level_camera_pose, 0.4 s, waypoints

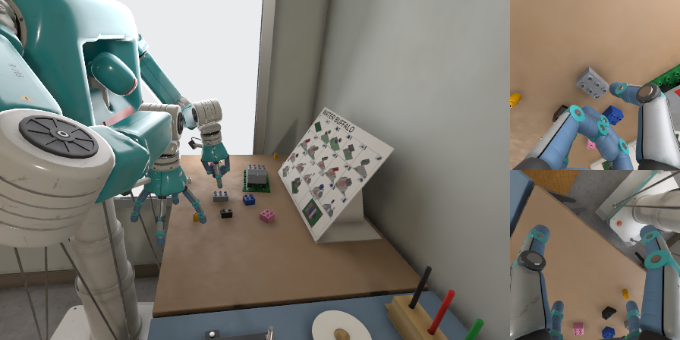R -164 367 515, 0 100 1, -5 -1 100, 126, tips 0 -73 123, 72 0 123, 0 72 123, -72 0 123. L -86 408 788, 16 99 2, -18 1 98, 50, tips 0 32 123, -17 0 78, 0 -31 123, 11 0 100. Base. Camera 478, 3 42 91, 100 -6 0
R459592379500600501495499600126t500500500i500500500m500500500r500500500 L478602447516599502482501598050t500500500i500500500m500500500r500500500 B500500500

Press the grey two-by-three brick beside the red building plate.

L480604447501600499481501598049i500500501r504500495
